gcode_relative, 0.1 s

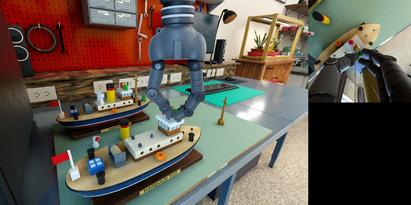R 559 -121 1030, 0 -7 -100, -55 -83 6, 0, tips 0 -12 176, 15 15 178, -15 7 176. Camera 300 76 1174, 82 -44 -36, -47 -88 3

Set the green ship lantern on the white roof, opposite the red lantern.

G91 G1 X0.0 Y-0.1 Z-2.0 A0.0 B0.0 C0.0 S0.0
